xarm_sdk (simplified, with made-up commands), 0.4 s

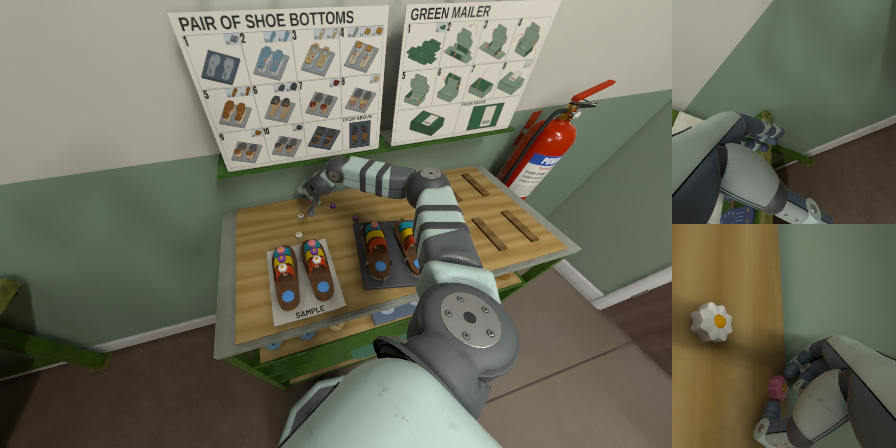R 626 -380 888, 13 -33 -94, 97 24 5, 18, tips 13 18 90, 14 60 92, 6 37 62, -8 34 56. L 448 357 1106, 0 0 -100, -100 0 0, 81, tips 13 10 103, 18 -89 104, 3 -89 105, -11 -90 102. Base. Head -41 49. Camera 111 -52 1456, 49 -43 -76, -66 -75 0
right.set_servo_cartesian([626.5, -380.0, 888.3, 176.9, 20.5, 102.9])
right.set_gripper_position(193)
right.move_thumb(13.3, 17.8, 90.0)
right.move_index(13.9, 60.4, 91.9)
right.move_middle(5.7, 37.0, 61.9)
right.move_ring(-8.0, 34.1, 55.5)
left.set_servo_cartesian([447.6, 356.6, 1106.2, 179.9, 0.0, -90.0])
left.set_gripper_position(850)
left.move_thumb(12.6, 10.3, 103.3)
left.move_index(17.8, -89.0, 104.3)
left.move_middle(3.4, -89.5, 105.3)
left.move_ring(-10.6, -90.1, 102.1)
base.move(0.0, 0.0, 0.0)
head.move(-41.2, 49.2)

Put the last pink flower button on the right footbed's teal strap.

right.set_servo_cartesian([626.4, -380.2, 886.0, 177.0, 20.5, 103.0])
right.set_gripper_position(105)
right.move_thumb(14.3, 22.8, 91.0)
right.move_index(14.3, 52.8, 91.4)
right.move_middle(5.7, 37.0, 62.0)
right.move_ring(-8.0, 34.2, 54.9)
left.set_servo_cartesian([448.4, 356.3, 1106.0, 179.9, -0.1, -90.0])
